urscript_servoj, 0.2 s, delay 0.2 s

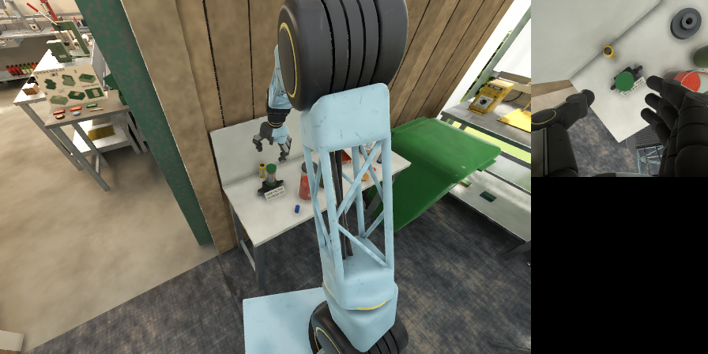R joints -23 23 -22 106 15 37 102, 748 65 295, 27 3 -96, -31 -94 -11, 82, tips 0 -53 175, 30 50 178, 0 53 178, -30 50 178. Torso joints 523. Camera 20 192 876, 69 -10 -72, -14 -99 0
servoj([-0.4038, 0.4033, -0.3866, 1.8527, 0.2601, 0.6497, 1.7802])
rq_move(118)
set_thumb([0.000, -0.053, 0.175])
set_index([0.030, 0.050, 0.178])
set_middle([0.000, 0.053, 0.178])
set_ring([-0.030, 0.050, 0.178])
set_torso([0.523])

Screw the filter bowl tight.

servoj([-0.3941, 0.3517, -0.3632, 1.9105, 0.2506, 0.5627, 1.6886])
rq_move(121)
set_middle([0.000, 0.051, 0.178])
